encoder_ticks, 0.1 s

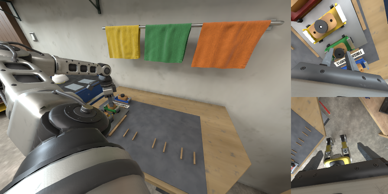R joints 117 35 -74 120 -55 104 -88, 280 -101 282, 0 0 -100, 0 -100 0, 110. L joints 56 121 -77 100 104 -71 147, 187 605 73, 0 0 -100, 20 98 0, 38. Torso joints 416. Base. Head 56 32. Camera 90 74 430, 47 70 -54, 83 -56 0
3376,2447,1203,3409,1427,3234,1050,110,2687,3427,1174,3189,3236,1239,3725,38,416,0,0,2048,2685,2417

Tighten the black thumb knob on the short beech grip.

3376,2447,1203,3409,1427,3234,1050,110,2687,3427,1174,3189,3236,1239,3726,23,416,0,0,2048,2685,2417
